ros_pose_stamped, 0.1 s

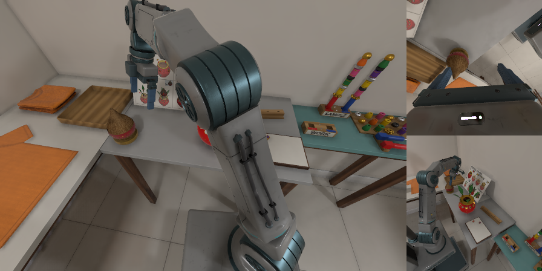R 444 393 213, -21 22 -95, -72 -69 0, 110. Base. Camera 0 155 557, 64 4 -77, 6 -100 0
pose: {position: {x: 0.4443, y: 0.3934, z: 0.2131}, orientation: {x: -0.909, y: 0.387, z: 0.142, w: 0.062}}
gripper: {position: 0.1100}
base: {forward: 0.0000, left: 0.0000, turn_left: 0.000}

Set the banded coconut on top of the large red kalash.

pose: {position: {x: 0.4616, y: 0.4516, z: 0.1843}, orientation: {x: -0.895, y: 0.386, z: 0.203, w: 0.089}}
